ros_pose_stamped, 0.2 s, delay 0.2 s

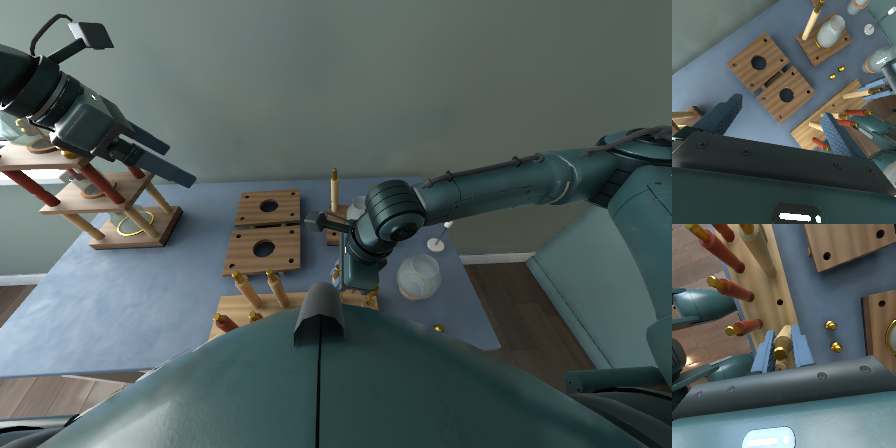R 301 -15 131, 2 34 -94, 100 -7 0, 21. L 429 246 320, 32 -38 -87, -76 -65 0, 110. Base. Head -3 50. Camera 106 -4 532, 64 -3 -77, -5 -100 0
right_pose: {position: {x: 0.3010, y: -0.0153, z: 0.1308}, orientation: {x: -0.720, y: -0.672, z: -0.126, w: 0.119}}
right_gripper: {position: 0.0214}
left_pose: {position: {x: 0.4291, y: 0.2463, z: 0.3197}, orientation: {x: 0.876, y: -0.407, z: 0.234, w: 0.110}}
left_gripper: {position: 0.1100}
base: {forward: 0.0000, left: 0.0000, turn_left: 0.000}
head: {pan: -0.051, tilt: 0.873}

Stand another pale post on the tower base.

right_pose: {position: {x: 0.3042, y: -0.0153, z: 0.1974}, orientation: {x: -0.720, y: -0.672, z: -0.126, w: 0.119}}
right_gripper: {position: 0.0174}
left_pose: {position: {x: 0.4289, y: 0.2463, z: 0.3198}, orientation: {x: 0.876, y: -0.407, z: 0.234, w: 0.110}}
base: {forward: -0.0002, left: -0.0003, turn_left: 0.000}
